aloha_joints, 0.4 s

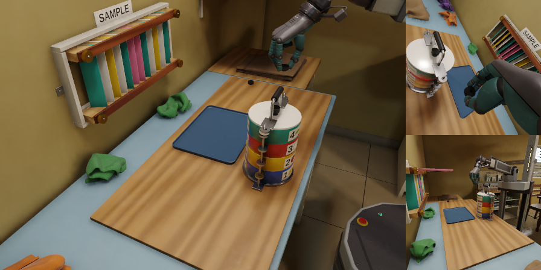R joints 7 99 47 15 -65 -25, 668 -23 277, 0 0 -100, 96 27 0, 18, tips 15 30 122, 24 65 123, 7 62 123, -8 29 64, -17 31 56. Torso joints 694. Base. Camera 817 840 640, 8 -81 -58, -100 -9 -2
[0.130, 1.729, 0.047, 0.259, -1.138, -0.440, 0.19, 0.015, 0.030, 0.122, 0.024, 0.065, 0.123, 0.007, 0.062, 0.123, -0.008, 0.029, 0.064, -0.017, 0.031, 0.056, 0.694, 0.000, 0.000, 0.000]

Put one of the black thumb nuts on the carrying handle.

[0.016, 1.697, 0.045, 0.259, -1.105, -0.439, 0.03, 0.016, 0.043, 0.118, 0.023, 0.059, 0.122, 0.006, 0.054, 0.120, -0.009, 0.028, 0.063, -0.016, 0.031, 0.057, 0.694, 0.000, 0.000, 0.000]
